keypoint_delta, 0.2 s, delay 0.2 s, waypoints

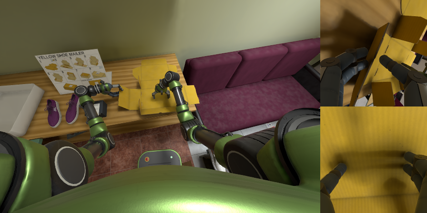R 9 758 477, 0 100 1, 99 0 12, 100, tips 0 -57 145, 12 60 146, -12 60 146. L -304 687 481, 56 76 33, 66 -65 38, 18, tips 0 19 145, 12 -18 146, -12 -15 145. Base. Camera 776, 0 89 46, 100 0 0

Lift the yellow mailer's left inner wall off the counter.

R501517499507500499498499496t500499501i500497501m500497501 L538526509506499493511494499t500500500i500499500m500501501 B500500500
